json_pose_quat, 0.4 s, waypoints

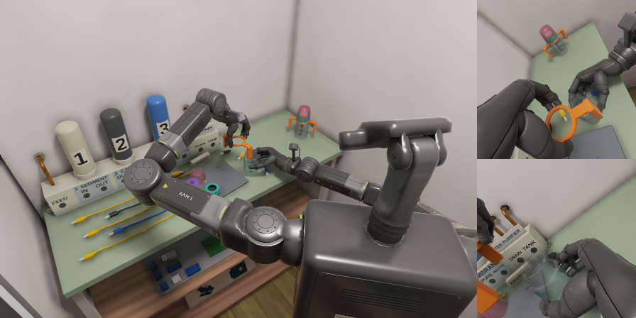R 521 330 918, -19 94 -29, 98 20 0, 51, tips 16 12 124, 21 78 125, 4 78 125, -13 76 121, -28 75 109. L 485 377 1038, 0 1 -100, -88 47 1, 52, tips 15 -12 124, 23 -79 125, 6 -79 125, -10 -42 56, -22 -42 51. Base. Camera -383 198 1703, 75 15 -65, 19 -98 -1
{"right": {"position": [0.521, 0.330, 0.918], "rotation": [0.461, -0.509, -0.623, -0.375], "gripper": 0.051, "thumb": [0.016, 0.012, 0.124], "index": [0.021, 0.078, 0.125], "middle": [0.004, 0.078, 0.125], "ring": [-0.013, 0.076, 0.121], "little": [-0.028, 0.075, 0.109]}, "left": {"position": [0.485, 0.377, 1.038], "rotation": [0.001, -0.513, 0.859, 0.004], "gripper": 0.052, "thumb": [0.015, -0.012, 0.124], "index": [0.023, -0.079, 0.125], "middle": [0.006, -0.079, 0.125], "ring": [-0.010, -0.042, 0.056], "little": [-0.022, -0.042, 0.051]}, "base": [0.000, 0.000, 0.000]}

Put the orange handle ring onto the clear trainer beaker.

{"right": {"position": [0.521, 0.329, 0.918], "rotation": [0.461, -0.507, -0.627, -0.370], "gripper": 0.036, "thumb": [0.016, 0.026, 0.122], "index": [0.021, 0.070, 0.124], "middle": [0.004, 0.074, 0.124], "ring": [-0.012, 0.074, 0.122]}, "left": {"position": [0.509, 0.345, 1.040], "rotation": [0.002, -0.722, 0.692, 0.002], "gripper": 0.037, "thumb": [0.016, -0.028, 0.122], "index": [0.023, -0.071, 0.124], "middle": [0.006, -0.070, 0.123], "ring": [-0.011, -0.042, 0.056]}}
